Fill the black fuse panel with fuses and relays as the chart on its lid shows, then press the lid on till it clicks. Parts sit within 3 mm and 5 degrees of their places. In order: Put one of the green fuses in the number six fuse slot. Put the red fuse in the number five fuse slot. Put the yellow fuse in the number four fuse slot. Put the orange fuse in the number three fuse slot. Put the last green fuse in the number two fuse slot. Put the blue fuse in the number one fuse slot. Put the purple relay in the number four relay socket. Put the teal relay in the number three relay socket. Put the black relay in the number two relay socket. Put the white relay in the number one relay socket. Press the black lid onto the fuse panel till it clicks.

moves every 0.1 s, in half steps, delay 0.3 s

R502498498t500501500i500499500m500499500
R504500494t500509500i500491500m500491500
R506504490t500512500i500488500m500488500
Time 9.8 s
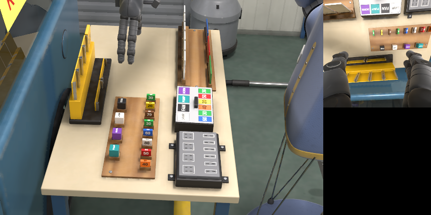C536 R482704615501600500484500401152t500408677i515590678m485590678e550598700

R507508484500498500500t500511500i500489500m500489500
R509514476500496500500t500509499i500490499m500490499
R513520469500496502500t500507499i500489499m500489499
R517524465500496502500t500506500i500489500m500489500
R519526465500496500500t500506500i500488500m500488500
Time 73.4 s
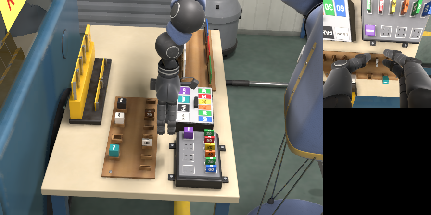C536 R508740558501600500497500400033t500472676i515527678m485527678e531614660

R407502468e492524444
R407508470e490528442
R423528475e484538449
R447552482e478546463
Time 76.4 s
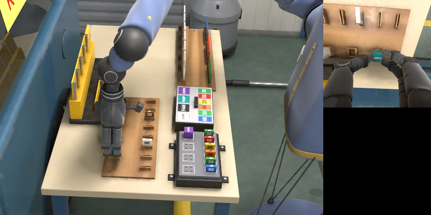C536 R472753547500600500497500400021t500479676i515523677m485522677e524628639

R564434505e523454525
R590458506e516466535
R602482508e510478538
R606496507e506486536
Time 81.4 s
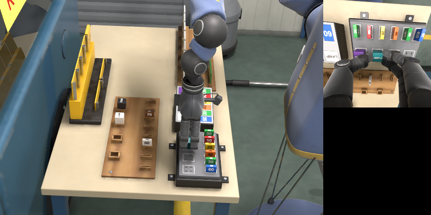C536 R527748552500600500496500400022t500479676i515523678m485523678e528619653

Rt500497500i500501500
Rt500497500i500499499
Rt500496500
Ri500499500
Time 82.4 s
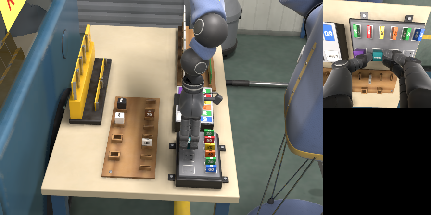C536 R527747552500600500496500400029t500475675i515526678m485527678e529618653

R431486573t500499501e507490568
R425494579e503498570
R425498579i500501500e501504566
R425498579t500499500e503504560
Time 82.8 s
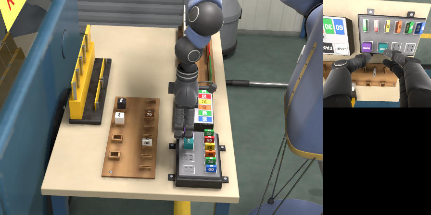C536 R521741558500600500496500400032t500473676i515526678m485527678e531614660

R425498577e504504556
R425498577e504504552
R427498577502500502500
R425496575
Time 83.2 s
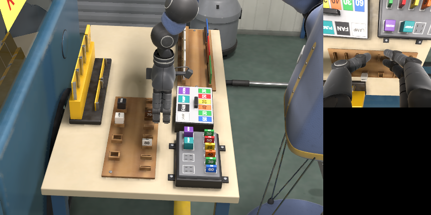C536 R505741575501600499496499400033t500472676i515527678m485527678e531614675

R425500577
R425504577e502508536
R437520567e497516528
R454548546e485532517
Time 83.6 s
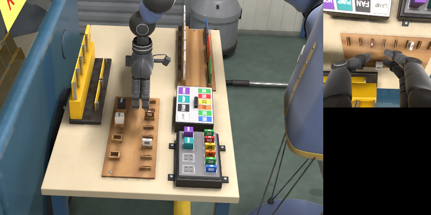C536 R489740592501600500496500400034t500471676i515527678m485527678e532615686

R473562525e476540509
R488552510
R500528500
R504510496
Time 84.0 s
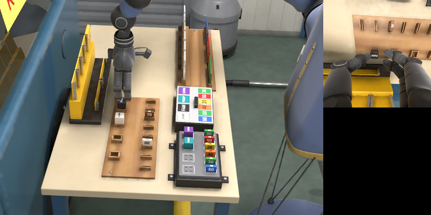C536 R475746606501600499496499400034t500471676i515527678m485527678e532619692

hold
R502498498
hold
R502498498500498500500t500505500i500496500m500494500
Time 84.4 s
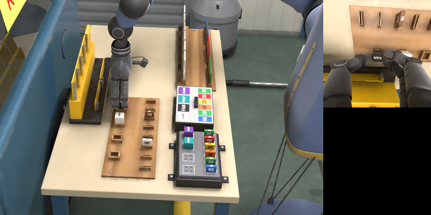C536 R474754607500600500496500400034t500471676i515527678m485527678e529623693

hold
Ri500496500
Rt500505500i500496500
Rt500499500i500496500m500499499
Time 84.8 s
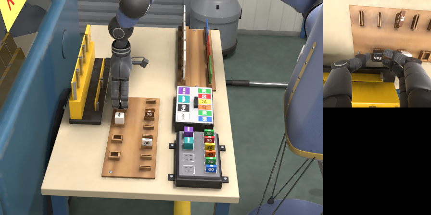C536 R474754607500600500497500400030t500473676i515526678m485525678e529623693

Rt500505498i500496499m500494498
Rt500518492i500487495m500484494
Rt500531485i500478491m500475490
R502490498t500534483i500475489m500472488
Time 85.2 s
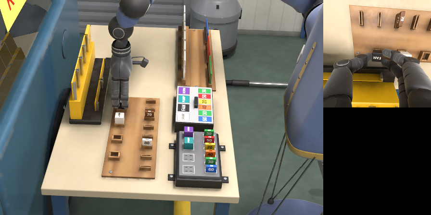C536 R474753607500600500497500400026t500475677i515523678m485523678e529623693

R502476498
R504454496
R508432492e522464495
R519424475
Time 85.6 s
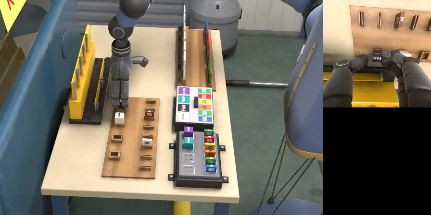C536 R474753607500600500497500400021t500478675i515522677m485521678e529623693

R538432452
R553456432
R561480419e498490456
R562496415e492496450
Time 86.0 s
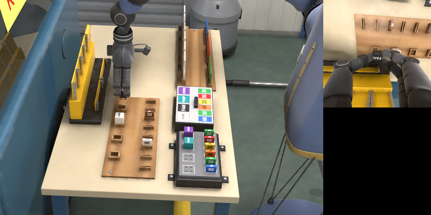C536 R476739604500600500497500400021t500478675i515522677m485521678e533616692

R564500415e490500448
R566498415t500531485i500475489e490502448
R566498415e492504446
R566498415e492504442
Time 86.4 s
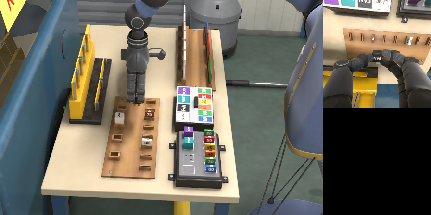C536 R489736588500600500497500400021t500478675i515522677m485521678e534612683

R566500415e491504440
R566498415e493504438
R564500415e495506436
R564498415e497506434
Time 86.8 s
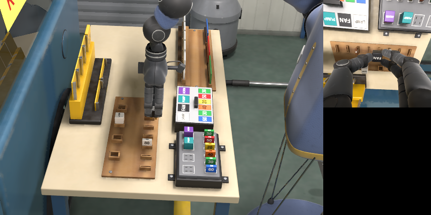C536 R502735570500600500497500400021t500478675i515522677m485521678e533612671

R566498415e499506432
R565506419e497510432
R561522423e493520430
R544534442e490526444
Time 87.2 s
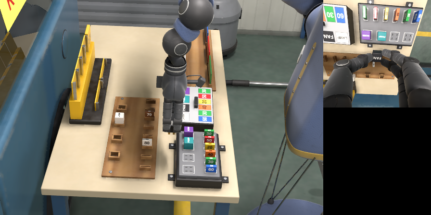C536 R516735553500600500497500400021t500478675i515522677m485521678e533612657

R523540469e487530469
R508532492e486524493
R504516500
hold
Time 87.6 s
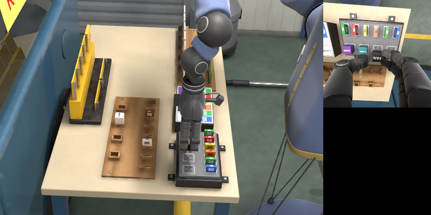C536 R526741539500600501497501400021t500478675i515522677m485521678e532614642

hold
hold
R500498500
hold
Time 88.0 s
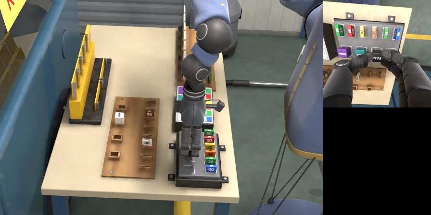C536 R527744539500600500497500400021t500478675i515522677m485521678e531617641

R500498502
hold
hold
hold
R502500502
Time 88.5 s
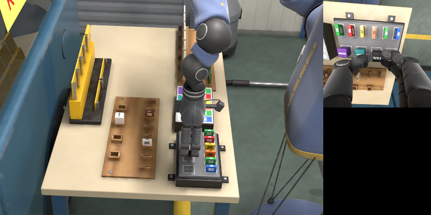C536 R526744539500600500497500400021t500478675i515522677m485521678e530617641

R502504504
R500508504
R502510502
R502512500
R502514500
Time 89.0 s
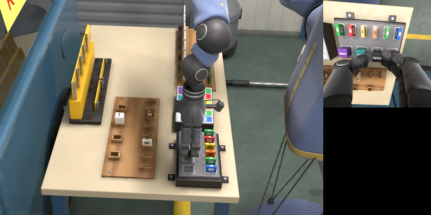C536 R526745539500600500497500400021t500478675i515522677m485521678e530618641

R502518500
R500524500
R500528502
R500532502
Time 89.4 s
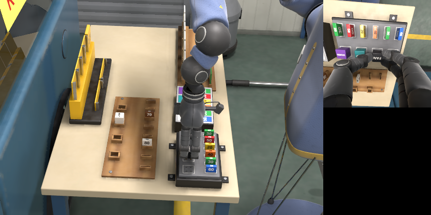C536 R526747539500600500497500400021t500478675i515522677m485521678e529619641

R500526502
R500524500
R500510500
R500498500e502496504
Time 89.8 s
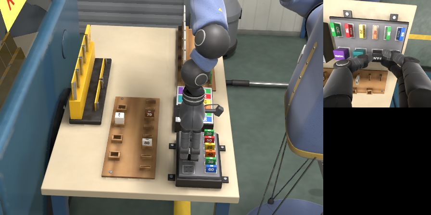C536 R526749539500600500497500400021t500479675i515522677m485522678e528621641

R500496502
hold
hold
Rt500517494i500487496m500486495
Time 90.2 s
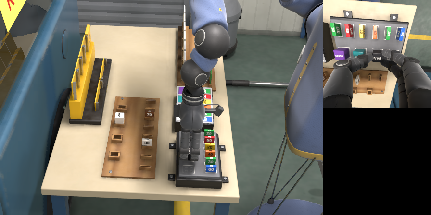C536 R526749539500600500497500400021t500478675i515522677m485521678e529620641

Rt500501500i500499500m500499500
Rt500498500i500501500m500501500
Rt500497500i500502500m500502500
Ri500502500m500502500
Rt500497500
Ri500501499
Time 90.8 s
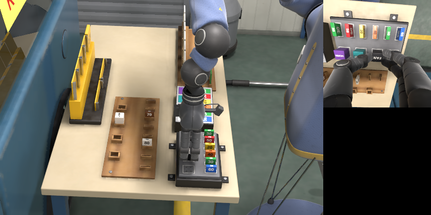C536 R526748539500600500497500400024t500477675i515524678m485523678e529620641

Rt500496500i500500499
hold
Rt500495500
R500494502t500495501
R500484502
R498472504
R492462508t500496501
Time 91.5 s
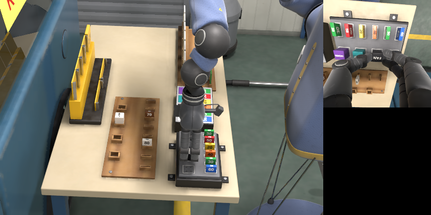C536 R526748539500600500497500400026t500476674i515525677m485525678e529620641

R475464525t500500501m500502500
R448474548t500500501i500501501e502486550
R429486565i500502501e499492560
R423494569e497498562
